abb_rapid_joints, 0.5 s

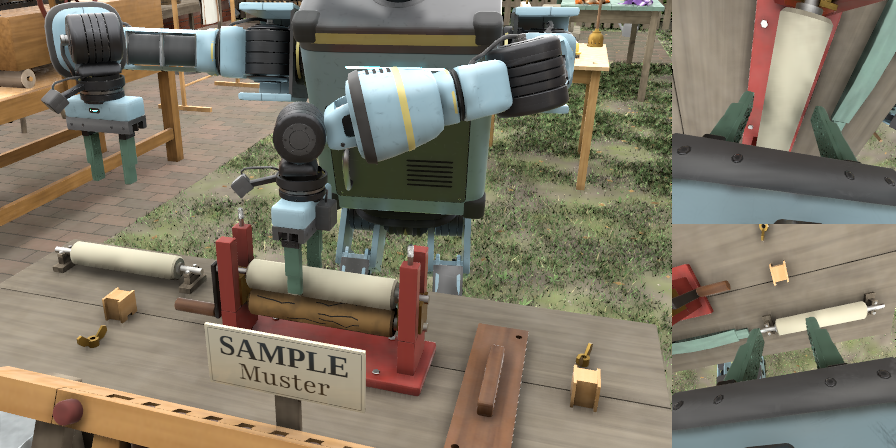R joints 129 80 -91 118 98 -99 45, 401 -412 237, 0 0 -100, -12 -99 0, 49. L joints 122 -4 -104 76 -80 77 -19, 483 -85 132, 0 0 -100, -99 13 0, 66. Torso joints 418. Base. Camera 1323 136 581, -90 -19 -39, -20 98 -1
T_ROB_R: MoveAbsJ [129.2,80.3,-91.4,117.8,97.5,-99.4,45.2], vmax, fine, tool0;
T_ROB_R: g_MoveTo 48.7;
T_ROB_L: MoveAbsJ [122.3,-3.6,-104.4,76.2,-79.8,77.4,-19.5], vmax, fine, tool0;
T_ROB_L: g_MoveTo 65.8;
Set_torso [417.5];
Set_base [0.0,0.0,0.0];

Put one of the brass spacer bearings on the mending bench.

T_ROB_R: MoveAbsJ [129.2,80.2,-91.4,117.8,97.6,-99.5,45.2], vmax, fine, tool0;
T_ROB_L: MoveAbsJ [120.9,-3.9,-105.3,75.6,-80.8,76.4,-19.3], vmax, fine, tool0;
T_ROB_L: g_MoveTo 33.6;
